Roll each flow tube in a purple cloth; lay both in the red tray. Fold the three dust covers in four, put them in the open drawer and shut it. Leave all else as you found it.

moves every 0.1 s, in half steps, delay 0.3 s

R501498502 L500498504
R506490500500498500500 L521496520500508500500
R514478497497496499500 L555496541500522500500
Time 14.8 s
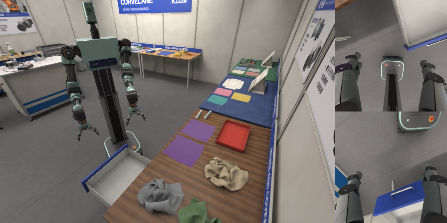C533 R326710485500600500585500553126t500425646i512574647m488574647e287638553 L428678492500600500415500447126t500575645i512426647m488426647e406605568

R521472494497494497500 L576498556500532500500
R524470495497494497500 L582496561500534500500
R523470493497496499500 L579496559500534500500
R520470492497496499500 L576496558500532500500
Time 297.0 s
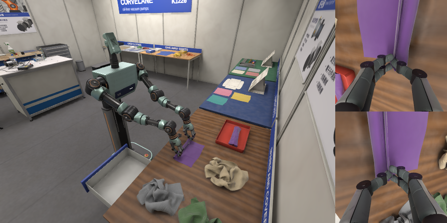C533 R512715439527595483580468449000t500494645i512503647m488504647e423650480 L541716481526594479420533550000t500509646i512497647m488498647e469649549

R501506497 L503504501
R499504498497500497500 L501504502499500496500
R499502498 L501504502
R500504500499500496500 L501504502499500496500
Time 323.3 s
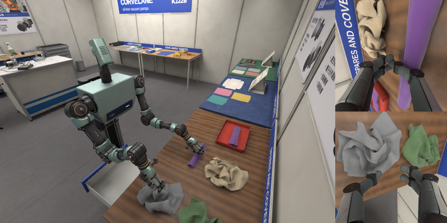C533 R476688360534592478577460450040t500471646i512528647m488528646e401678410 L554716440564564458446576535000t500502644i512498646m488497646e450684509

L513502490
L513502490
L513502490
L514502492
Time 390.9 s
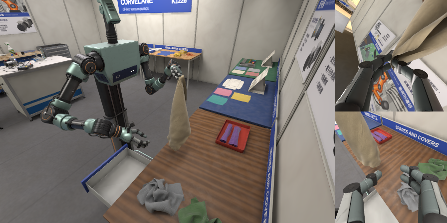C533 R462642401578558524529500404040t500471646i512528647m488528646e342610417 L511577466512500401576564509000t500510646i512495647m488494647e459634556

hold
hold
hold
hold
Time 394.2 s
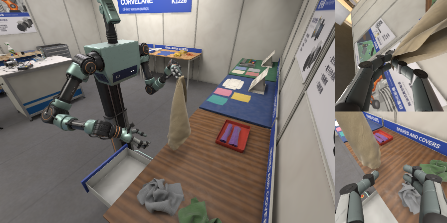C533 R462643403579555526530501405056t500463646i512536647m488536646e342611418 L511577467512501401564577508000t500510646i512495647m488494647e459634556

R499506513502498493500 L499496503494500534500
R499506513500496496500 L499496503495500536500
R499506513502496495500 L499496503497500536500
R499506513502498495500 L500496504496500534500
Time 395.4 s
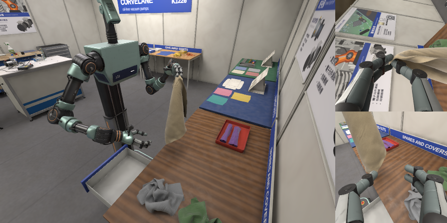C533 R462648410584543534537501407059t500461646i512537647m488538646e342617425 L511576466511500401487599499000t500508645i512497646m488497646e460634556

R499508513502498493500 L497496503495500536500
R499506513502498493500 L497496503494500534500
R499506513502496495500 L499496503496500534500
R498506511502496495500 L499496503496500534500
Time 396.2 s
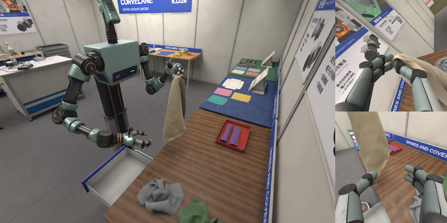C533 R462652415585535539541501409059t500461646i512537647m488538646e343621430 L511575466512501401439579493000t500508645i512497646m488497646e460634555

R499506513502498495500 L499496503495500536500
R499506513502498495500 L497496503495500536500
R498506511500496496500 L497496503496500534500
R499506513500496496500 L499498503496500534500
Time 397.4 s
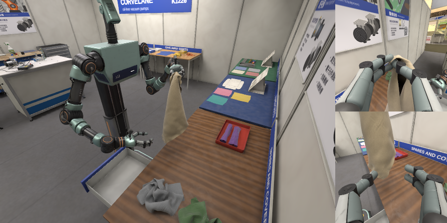C533 R462658422586522546548500412059t500461646i512537647m488538646e347626438 L511574466512500401401509488000t500507645i512497646m488498646e461634554

hold
hold
hold
R499500503 L498498505
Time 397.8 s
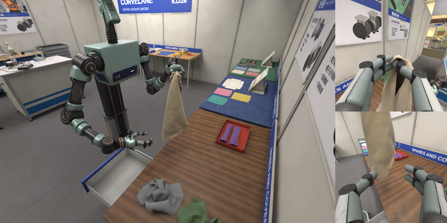C533 R462658423586521547548500412059t500461646i512537647m488538646e348626438 L511574466512500401401500488000t500507645i512497646m488498646e461634554

hold
hold
hold
hold
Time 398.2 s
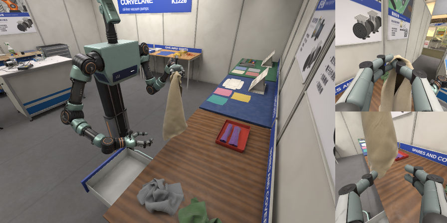C533 R462658423586521547548500412059t500461646i512537647m488538646e348626438 L511574467512500401401500488000t500507645i512497646m488498646e461634555

hold
hold
hold
hold
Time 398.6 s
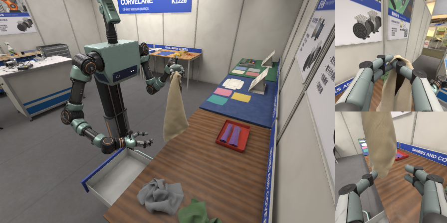C533 R462658423586521547548500412059t500461646i512537647m488538646e348626439 L511574467512500401401500488000t500507645i512497646m488498646e461634555

hold
hold
hold
hold
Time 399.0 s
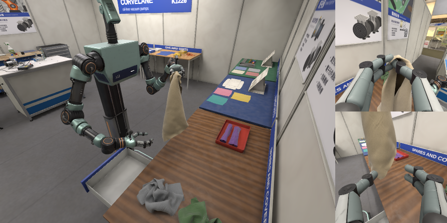C533 R462658423586521547548500412059t500461646i512537647m488538646e348627439 L511574467512500401401500488000t500507645i512497646m488498646e461634555

hold
hold
hold
hold
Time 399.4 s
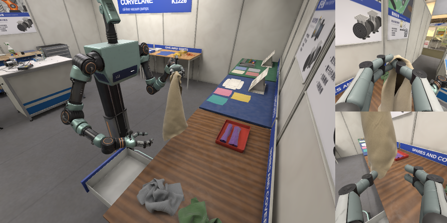C533 R462658423586521547548500412059t500461646i512537647m488538646e348627439 L511574467512500401401500488000t500507645i512497646m488498646e461634555

hold
hold
hold
hold
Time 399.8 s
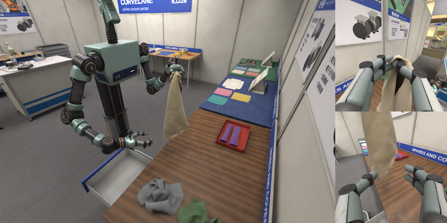C533 R462658423586521547548500412059t500461646i512537647m488538646e348627439 L511574467512500401401500488000t500507645i512497646m488498646e461634555

hold
hold
hold
hold
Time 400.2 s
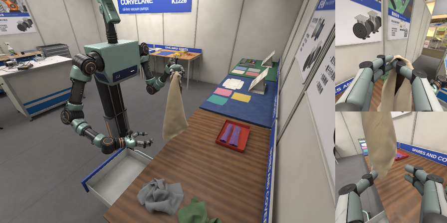C533 R462658423586521547548500412059t500461646i512537647m488538646e348626439 L511574467512500401401500488000t500507645i512497646m488498646e461634555

hold
hold
hold
hold
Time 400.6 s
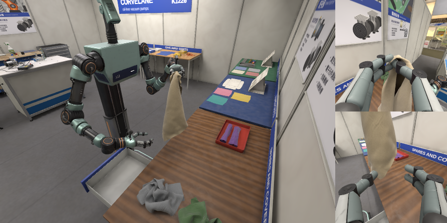C533 R462658423586521547548500412059t500461646i512537647m488538646e348626439 L511574467512500401401500488000t500507645i512497646m488498646e461634555

hold
hold
hold
hold
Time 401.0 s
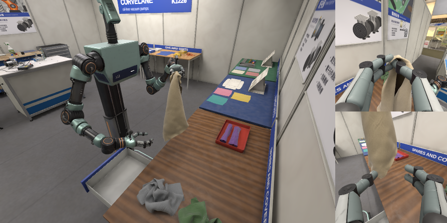C533 R462658423586521547548500412059t500461646i512537647m488538646e348626439 L511574467512500401401500488000t500507645i512497646m488498646e461634555

hold
hold
hold
hold
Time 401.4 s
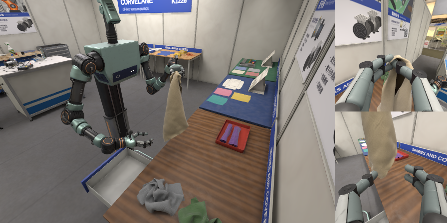C533 R462658423586521547548500412059t500461646i512537647m488538646e348626439 L511574467512500401401500488000t500507645i512497646m488498646e461634555

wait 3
L499498503 B499500500
L503498501 B497500500
L504498500 B496500500
L506496498 B495499500
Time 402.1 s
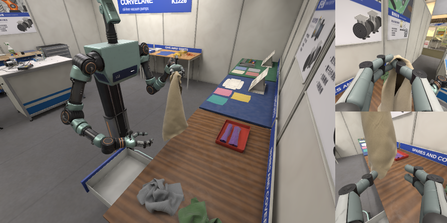C533 R462658423586521547548500412059t500461646i512537647m488538646e348626439 L511574467512500401401500488000t500507645i512497646m488498646e461634555

L509496496 B493499500
L512498493 B491500501
L514498492 B490500501
L517498493 B489500500
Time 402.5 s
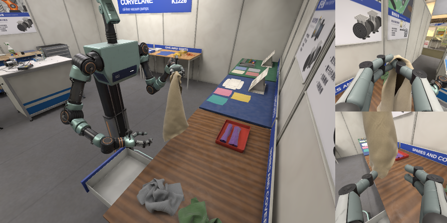C533 R461658424586521547548500412059t500461646i512537647m488538646e346626439 L511574467512500401401500488000t500507645i512497646m488498646e461633555

L520498492 B488499500
L520496490 B487499500
L521498488 B486499500
L522498485 B485500500
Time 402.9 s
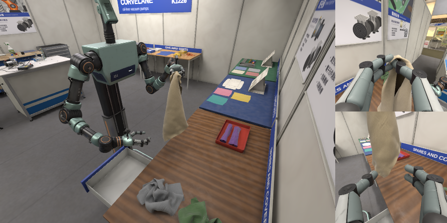C533 R457658426586521547548500413059t500461646i512537647m488538646e343626442 L511574467512500401401500488000t500507645i512497646m488498646e460632556

L525498486 B485500501
L525498488 B484499501
L525498488 B484499500
R499498503 L525498486 B484499500
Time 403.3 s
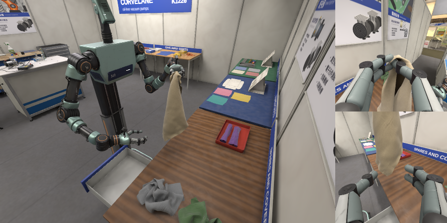C533 R452658429586521547548500413059t500461646i512537647m488538646e337626445 L511574466512500401401500488000t500507645i512497646m488498646e458631556

L524498484 B484500501
L526498485 B484499501
L525498488 B485499500
L523498489 B485499500
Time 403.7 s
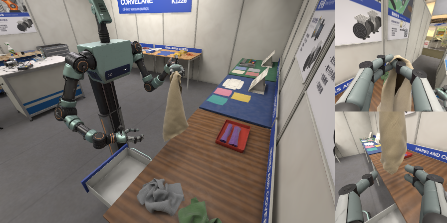C533 R446658433586521547549500413059t500461646i512537647m488538646e332626448 L511574467512500401401500488000t500507645i512497646m488498646e456628557

L523498487 B486500500
L520498490 B487500500
L518498491 B488500501
L520498490 B488499501
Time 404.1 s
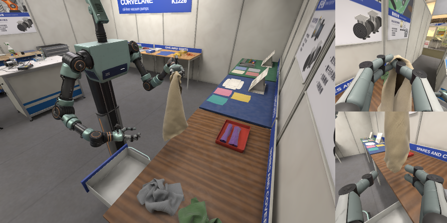C533 R440658436585521548549500413059t500461646i512537647m488538646e326627452 L511574467512500401401500488000t500507645i512497646m488498646e454626558

L516498492 B490499500
L510498494 B492500500
L509496495 B493500500
L510498498 B494500500
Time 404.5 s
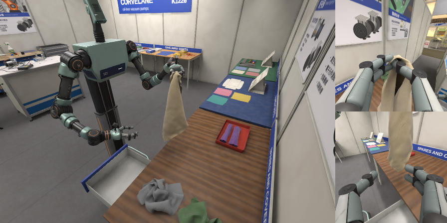C533 R436658440585521548549500413059t500461646i512537647m488538646e321627454 L511574467512500401401500488000t500507645i512497646m488498646e452624559

L506500500 B496500500
L503498501
L501498502
hold
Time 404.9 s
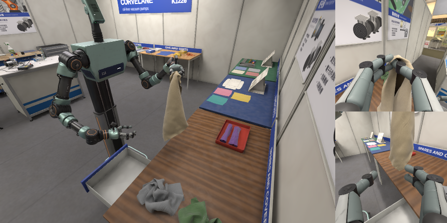C533 R433658441585521548549500413059t500461646i512537647m488538646e318627456 L510574467512500401401500488000t500507645i512497646m488498646e451622560

hold
hold
hold
hold
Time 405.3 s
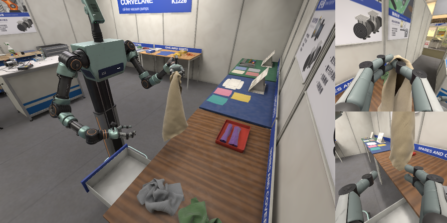C533 R432658441585521548549500413059t500461646i512537647m488538646e318627456 L511574467512500401401500488000t500507645i512497646m488498646e451622560

hold
hold
hold
hold
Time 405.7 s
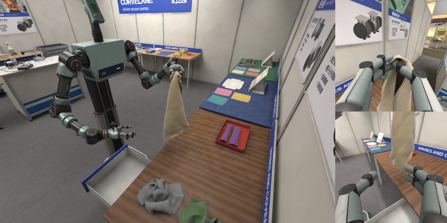C533 R432658441585521548549500413059t500461646i512537647m488538646e318626456 L511574467512500401401500488000t500507645i512497646m488498646e451622560

hold
hold
hold
hold
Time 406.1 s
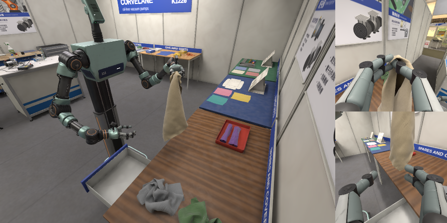C533 R432658441585521548549500413059t500461646i512537647m488538646e318626456 L511574467512500401401500488000t500507645i512497646m488498646e451622560

hold
hold
hold
hold
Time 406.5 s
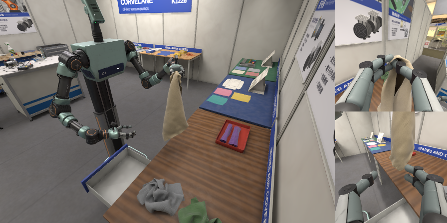C533 R432658441585521548549500413059t500461646i512537647m488538646e318626456 L511574467512500401401500488000t500507645i512497646m488498646e451622560

hold
hold
hold
hold
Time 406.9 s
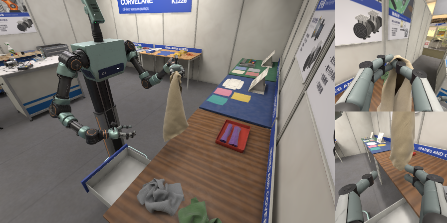C533 R432658441585521548549500413059t500461646i512537647m488538646e318626456 L511574467512500401401500488000t500507645i512497646m488498646e451622560

hold
hold
hold
hold
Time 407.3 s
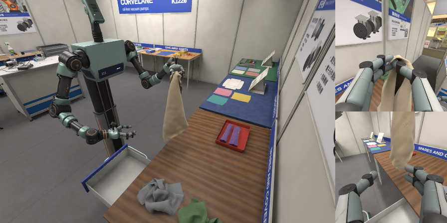C533 R432658441585521548549500413059t500461646i512537647m488538646e318626456 L511574467512500401401500488000t500507645i512497646m488498646e451622560

L499498503507500502500
L501498504514498503500
L503496503516498502500
L503498501518498502500
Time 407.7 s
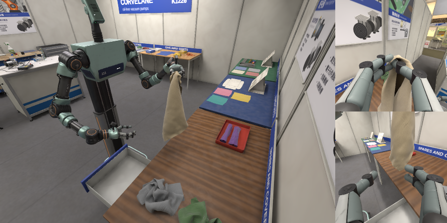C533 R432658441585521548549500413059t500461646i512537647m488538646e318626456 L511574467512500401401500488000t500507645i512497646m488498646e451622560

L501498502519496504500
L501498504519496504500
L501496504516498502500
L501498504516498502500
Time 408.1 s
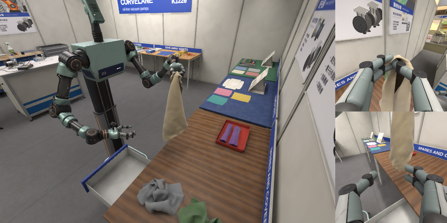C533 R432658441585521548549500413059t500461646i512537647m488538646e318626456 L512574467513512402401500487000t500507645i512497646m488498645e454619557

L501498504519498504500
L501498504519498504500
L503498501519498504500
L503498501519498504500
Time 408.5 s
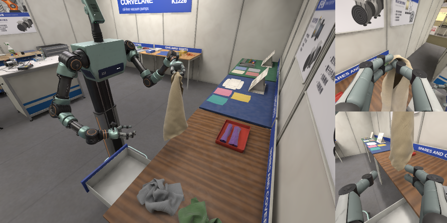C533 R432658441585521548549500413059t500461646i512537647m488538646e318626456 L512574467515525404401500484000t500507645i512497646m488498645e456616554

L501498504516498502500
L501498504516498502500
L501498504518496502500
L501498504518496502500
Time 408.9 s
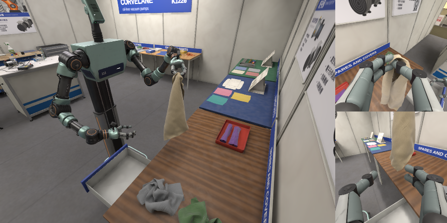C533 R432658441585521548549500413059t500461646i512537647m488538646e318626456 L513575467516539409402499483000t500507645i512497646m488498645e459611549

L501498502517498504500
L503498501517498504500
L503498501515494505500
L501498502511488506500
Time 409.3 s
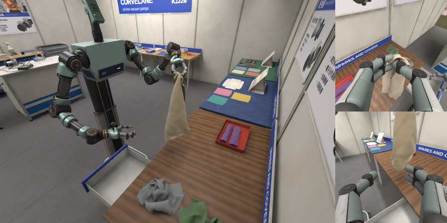C533 R432658441585521548549500413059t500461646i512537647m488538646e318626456 L514575467517551415402500480000t500507645i512497646m488498645e461606545

L501498502508486505500
L501496502507488506500
L501498502507488508500
L503500501509486507500
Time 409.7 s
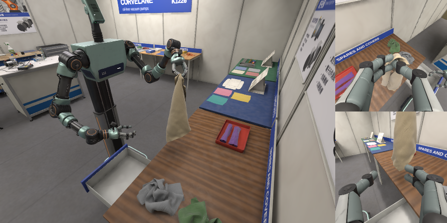C533 R432658441585521548549500413059t500461646i512537647m488538646e318626456 L515576467519560422403498475000t500507645i512497646m488498645e461602540

L504500500508486505500
L502498499508488505500
L503498501509488507500
L503498501509488507500
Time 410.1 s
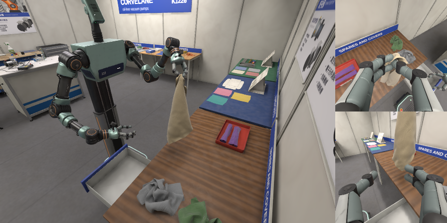C533 R432658441585521548549500413059t500461646i512537647m488538646e318626456 L515576467523566428406495466000t500507645i512497646m488499645e460599536

L503500501508486505500
L503500501508486505500
L503498501509488507500
L503498501507488508500
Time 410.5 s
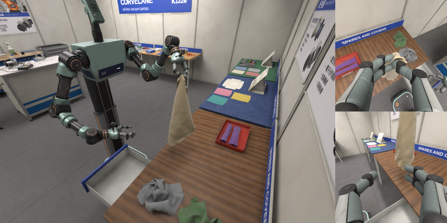C533 R432658441585521548549500413059t500461646i512537647m488538646e318626456 L516576466526572436410494457000t500508645i512497646m488499644e460595533

L503500501507486506500
L503498501508486505500
L503498501509488507500
L503498501509488507500
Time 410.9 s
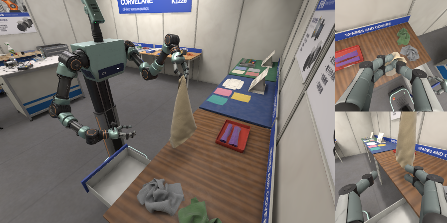C533 R432658441585521548549500413059t500461646i512537647m488538646e318626456 L517577466528577443415492448000t500508645i512497646m488499644e459592530

L503500501508486505500
L503500501508486505500
L503498501507488508500
L503498501507488508500
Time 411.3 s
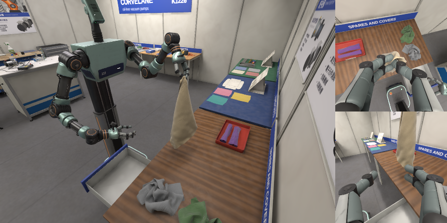C533 R432658441585521548549500413059t500461646i512537647m488538646e318626456 L518577465529582451421492439000t500508645i512497646m488499644e459588527

hold
hold
hold
hold
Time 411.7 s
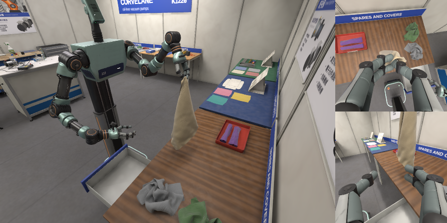C533 R432658441585521548549500413059t500461646i512537647m488538646e318626456 L519578465529587460428492431000t500508645i512497646m488499644e460583525

hold
hold
L501498502
hold
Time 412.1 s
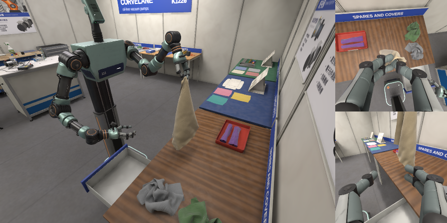C533 R432658441585521548549500413059t500461646i512537647m488538646e318626456 L519578465529587460429492430000t500508645i512497646m488499644e460583525

hold
hold
hold
hold
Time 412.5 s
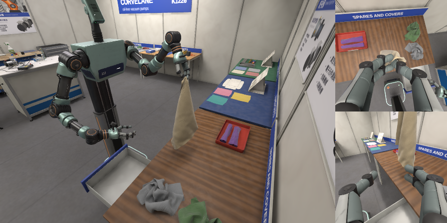C533 R432658441585521548549500413059t500461646i512537647m488538646e318626456 L520578465529587460429492430000t500508645i512497646m488499644e460583525

hold
L500498504
hold
hold
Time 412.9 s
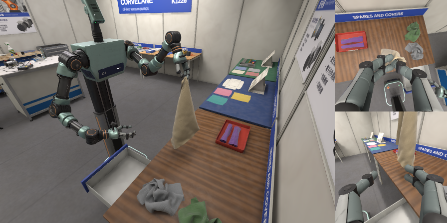C533 R432658441585521548549500413059t500461646i512537647m488538646e318626456 L520578465529587460429492430000t500508645i512497646m488499644e460583525

hold
hold
hold
hold
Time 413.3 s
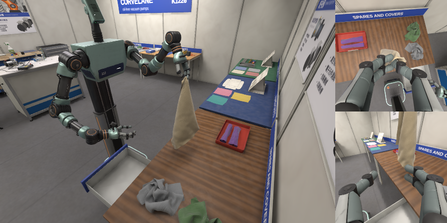C533 R432658441585521548549500413059t500461646i512537647m488538646e318626456 L520578465529587460429492430000t500508645i512497646m488499644e460583525

hold
hold
hold
hold
